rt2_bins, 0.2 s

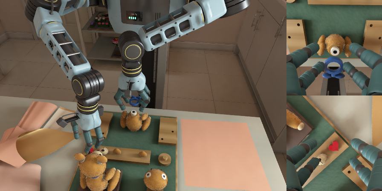R 575 -141 90, 15 -14 -98, -70 -72 0, 53, tips 18 -35 131, 19 34 131, -19 34 131, -19 -35 131. L 455 -4 160, 0 0 -100, 0 -100 0, 46, tips 19 31 131, 19 -31 131, -19 -24 131, -19 23 131. Base. Camera 991 93 676, -75 -8 -66, -11 99 0

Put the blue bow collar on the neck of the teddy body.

0 131 127 115 128 128 128 157 128 132 128 128 124 128 128 124 128 128 132 128 129 127 113 128 128 124 149 128 128 128 128 128 128 128 128 128 128 128 128 128 128 128
